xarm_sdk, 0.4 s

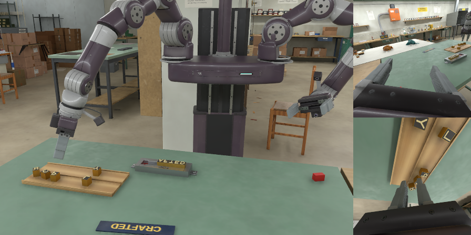R 449 -512 929, 13 -32 -94, 94 34 1, 25. L 304 245 1033, 82 -56 -7, -56 -77 -31, 94. Base. Camera 1263 -89 1312, -95 -8 -31, -8 100 0
right.set_servo_cartesian([448.7, -511.7, 929.2, 179.2, 19.9, 109.7])
right.set_gripper_position(226)
left.set_servo_cartesian([303.9, 245.0, 1033.0, -102.8, -71.3, -112.3])
left.set_gripper_position(850)
base.move(0.0, 0.0, 0.0)

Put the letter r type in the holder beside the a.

right.set_servo_cartesian([466.6, -585.6, 918.3, 179.3, 32.8, 117.2])
left.set_servo_cartesian([304.0, 244.5, 1033.1, -102.5, -71.3, -112.5])
